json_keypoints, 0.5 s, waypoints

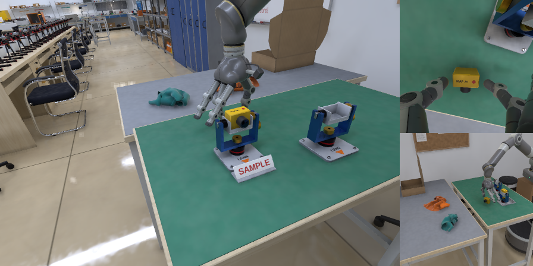R 658 238 64, 0 0 -100, -44 90 0, 73, tips 0 -49 176, 30 124 157, 0 47 178, -30 125 157. Camera 29 431 384, 85 -10 -52, -16 -98 -8
{"arm": {"points": [658.8, 238.4, 183.7, 678.8, 196.8, 63.7, 637.7, 279.8, 63.7], "thumb": [0.0, -49.3, 176.1], "index": [30.3, 124.5, 157.0], "middle": [0.0, 46.6, 178.4], "ring": [-30.3, 124.5, 156.9]}}

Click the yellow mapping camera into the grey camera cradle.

{"arm": {"points": [658.4, 237.5, 174.5, 671.1, 211.1, 54.5, 645.1, 263.8, 54.6], "thumb": [0.0, -32.2, 174.3], "index": [30.3, 120.5, 161.0], "middle": [0.0, 23.5, 174.6], "ring": [-30.3, 119.5, 160.9]}}
